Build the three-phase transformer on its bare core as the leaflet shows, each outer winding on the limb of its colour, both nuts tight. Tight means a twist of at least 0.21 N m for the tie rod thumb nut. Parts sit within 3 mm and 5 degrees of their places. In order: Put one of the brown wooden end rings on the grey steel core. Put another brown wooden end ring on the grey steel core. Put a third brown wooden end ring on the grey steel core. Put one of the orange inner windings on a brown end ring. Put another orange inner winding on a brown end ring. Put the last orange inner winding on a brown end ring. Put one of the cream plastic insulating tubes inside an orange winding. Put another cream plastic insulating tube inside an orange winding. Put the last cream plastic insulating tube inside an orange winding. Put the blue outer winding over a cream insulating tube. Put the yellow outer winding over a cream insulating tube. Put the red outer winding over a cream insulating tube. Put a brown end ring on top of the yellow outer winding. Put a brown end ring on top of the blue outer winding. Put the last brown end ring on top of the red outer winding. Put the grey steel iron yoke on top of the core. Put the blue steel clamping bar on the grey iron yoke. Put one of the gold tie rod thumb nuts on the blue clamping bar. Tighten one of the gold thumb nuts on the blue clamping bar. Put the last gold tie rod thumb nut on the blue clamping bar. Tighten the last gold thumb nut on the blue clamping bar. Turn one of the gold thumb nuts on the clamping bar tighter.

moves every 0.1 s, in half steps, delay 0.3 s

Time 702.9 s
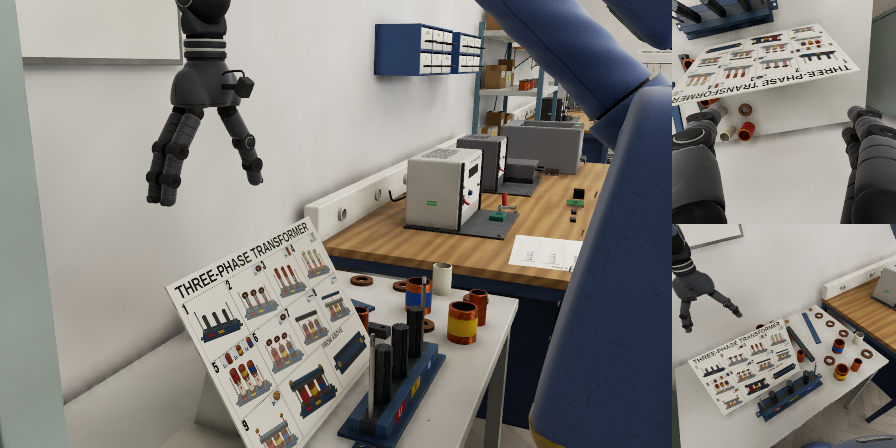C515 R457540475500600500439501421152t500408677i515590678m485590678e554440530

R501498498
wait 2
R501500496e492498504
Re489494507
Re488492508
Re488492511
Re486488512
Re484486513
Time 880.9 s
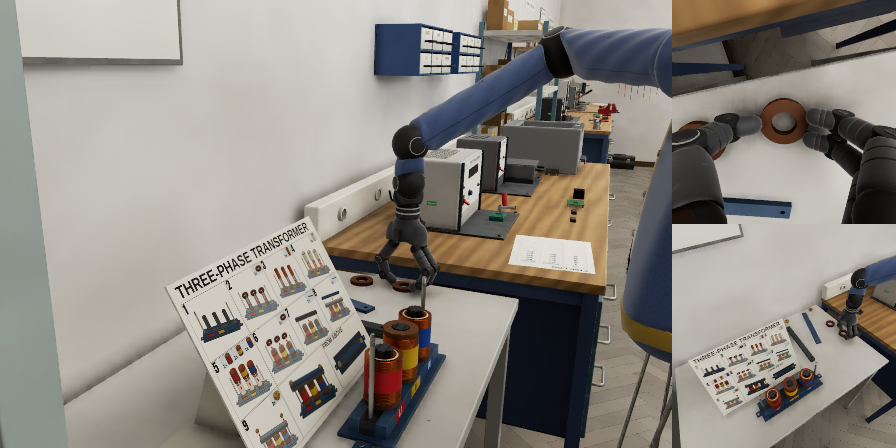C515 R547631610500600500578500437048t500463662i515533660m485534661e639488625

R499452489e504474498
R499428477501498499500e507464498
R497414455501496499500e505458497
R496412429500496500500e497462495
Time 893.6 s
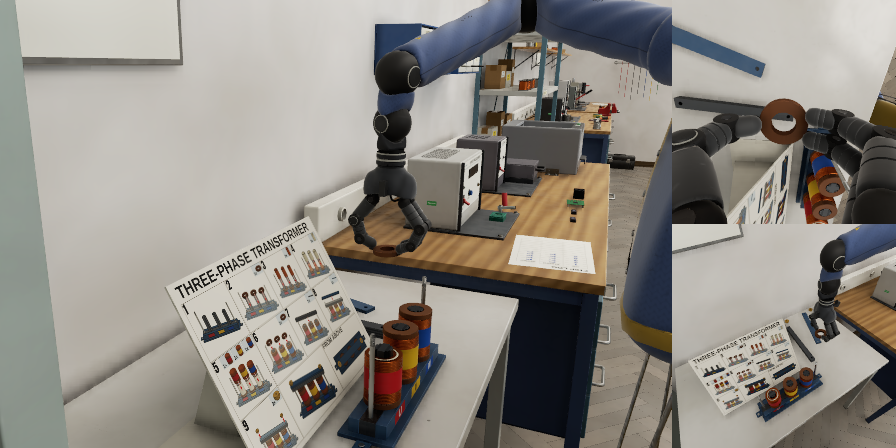C515 R531589552500600501592501460047t500463661i515533660m485533660e610462612

R495478386
R494482384
R492484383e425496446
R489488383e421494438
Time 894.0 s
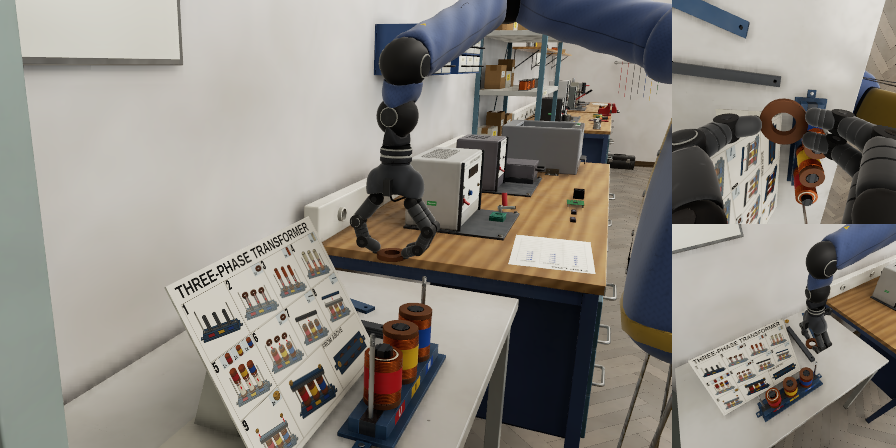C515 R531584528500600501592501460047t500463661i515533660m485533660e596458603

R486492383e421496432
R485498385e422506431
R484506386e422512428
R482516388
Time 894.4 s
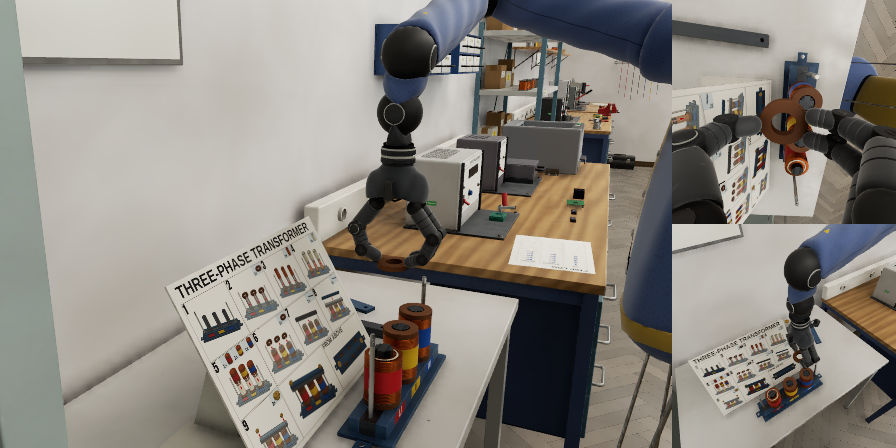C515 R530581508500600501592500460047t500463661i515533660m485533660e579456591

R481528392
R481548405
R484564422
R492566452e461552463
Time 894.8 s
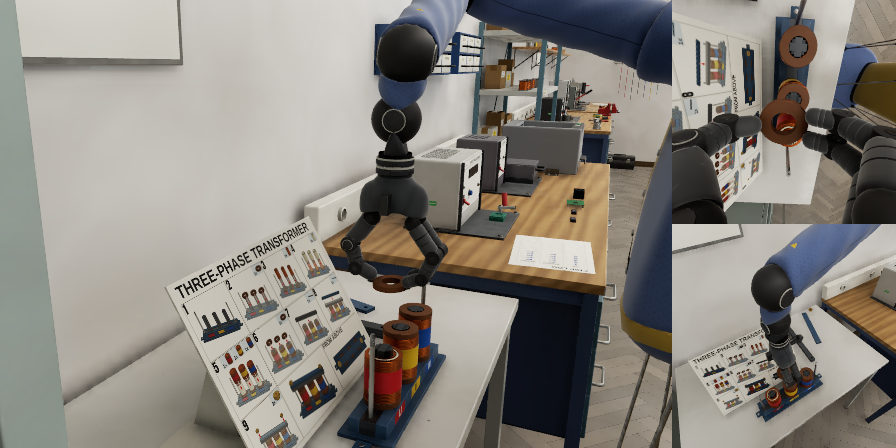C515 R526583481500600501592500460047t500463661i515533660m485533660e562457574

R497554479
R500528494
hold
R501500499
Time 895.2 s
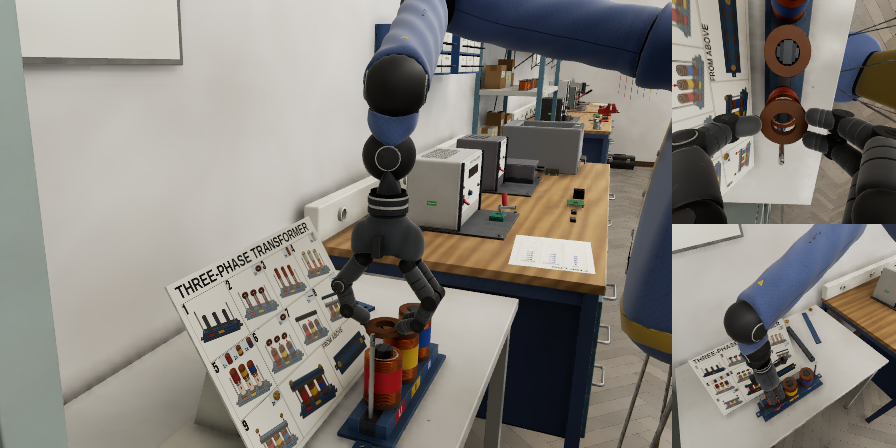C515 R523595466501600501592499460047t500463661i515533660m485533660e549467560

hold
hold
hold
R501498499500500503500
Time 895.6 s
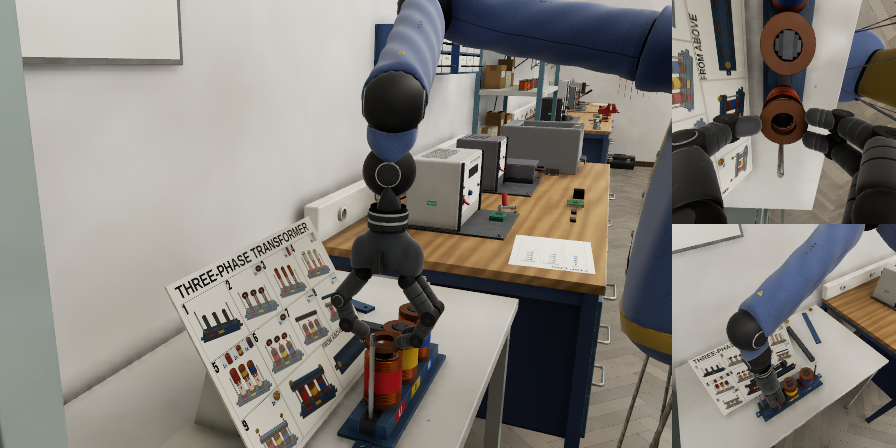C515 R523599465500600500592500460047t500463661i515533660m485533660e548470560

R503500500500500508500
R503502500502500510500
R501506499
R500508497
